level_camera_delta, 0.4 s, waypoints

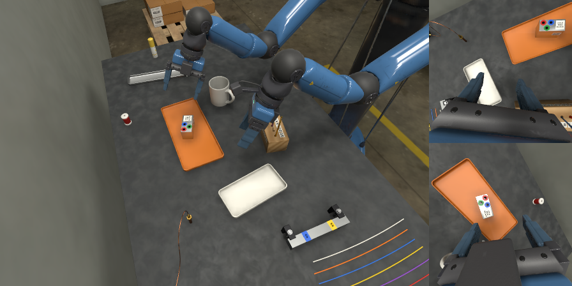R -145 548 615, -36 90 -23, -93 -34 12, 94. L 53 549 419, -41 90 -15, 12 22 97, 70. Base. Camera 714, -5 81 58, 100 6 0

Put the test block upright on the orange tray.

done
